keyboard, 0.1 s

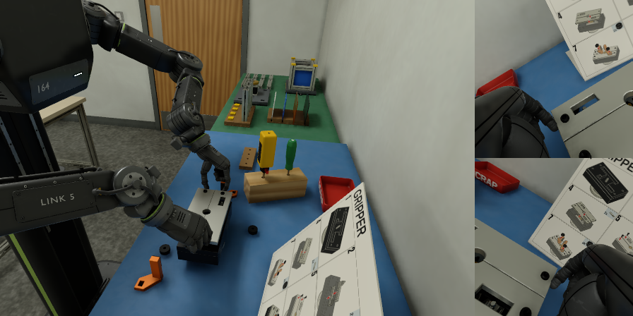R -79 458 416, 4 97 24, 98 0 -17, 22, tips 12 15 104, 13 64 106, 5 36 63, -8 34 55, -18 33 50. L -46 458 602, -4 97 -24, -99 0 16, 23, tips 12 -15 104, 13 -63 106, 5 -37 62, -8 -34 56, -18 -33 50. Base. Camera 570, 1 51 86, 100 -3 0

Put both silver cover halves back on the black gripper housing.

R> f3 w1 x15 L> f3 w1 x3
